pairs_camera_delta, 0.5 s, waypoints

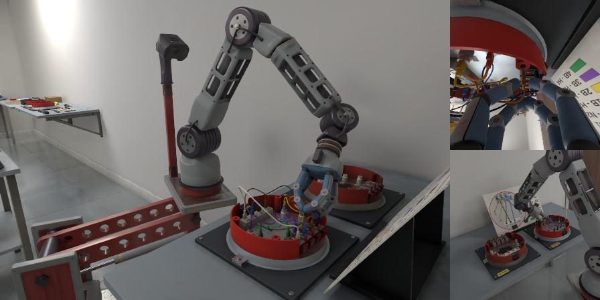R 195 138 693, -41 85 -34, 75 10 -66, 12, tips 18 -15 146, 18 13 146, -18 5 147, -18 -4 147. Base. Camera 414, -2 -96 -27

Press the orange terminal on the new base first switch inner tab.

position x=-2 y=+6 z=+2 rotation rx=-3.4 ry=-3.7 rz=-2.4 grip=+6 thumb thumb_x=+0 thumb_y=+0 thumb_z=+0 index index_x=+0 index_y=+6 index_z=+3 middle middle_x=+0 middle_y=-49 middle_z=-47 ring ring_x=+0 ring_y=+49 ring_z=-48 | base forward=+0 left=+0 turn_left=+0.0
